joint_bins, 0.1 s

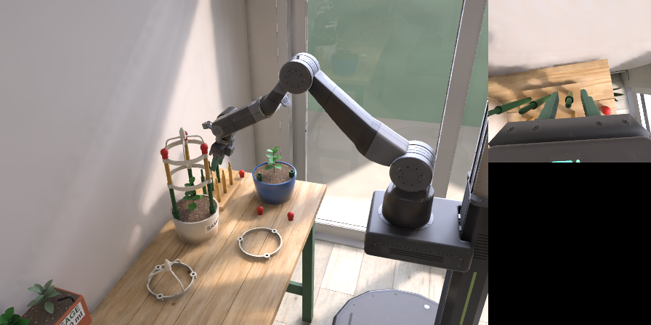R joints 5 60 59 0 39 0, 770 -131 105, 35 -3 -93, -9 -100 0, 43. Torso joints 460. Base. Camera 110 1185 988, 33 -79 -52, -94 -34 -7

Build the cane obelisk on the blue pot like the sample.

128 128 128 128 128 128 6 128 128 128 128
